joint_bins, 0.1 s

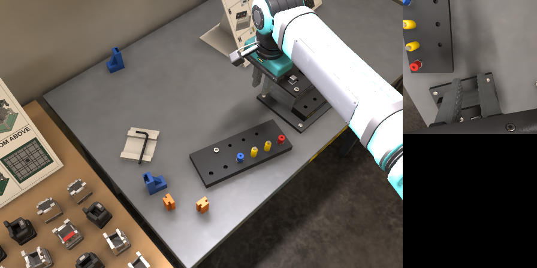R joints 32 9 87 0 84 73, 651 -364 133, 0 0 -100, 97 -26 0, 22. Camera 428 200 823, 32 -44 -84, -81 -59 0

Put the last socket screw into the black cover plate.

122 126 131 128 127 106 50
